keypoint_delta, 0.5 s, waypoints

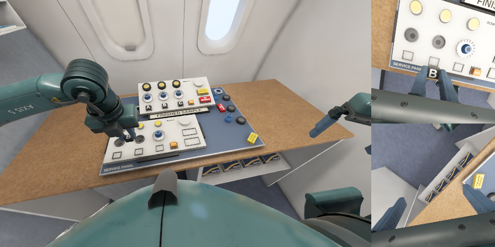R 410 267 188, 0 100 1, -90 0 43, 110. L -185 318 242, -4 99 17, 98 0 21, 23. Base. Head -7 47. Camera 468, 0 73 68, 100 0 0

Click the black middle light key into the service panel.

R500500500501501501499500499 L505543502478499495522499505 B500500500
